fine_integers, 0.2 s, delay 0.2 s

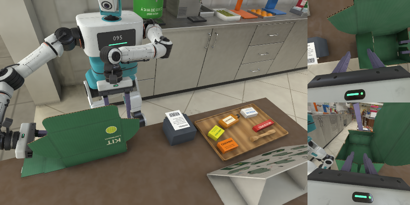R 495 -344 873, 14 94 -30, 99 -16 -5, 37. L 526 -132 935, 31 -4 -95, -13 -99 0, 67. Base. Camera 1042 -279 1502, -64 38 -67, 46 89 6
49523,-34363,87334,-15805,-12982,-11018,3709,52628,-13239,93514,30782,-2072,4886,6735,0,0,0

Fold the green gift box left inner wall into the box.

49464,-34329,86544,-15860,-12946,-10892,3808,52513,-14706,87118,30707,-2152,4903,7725,0,-6,-1
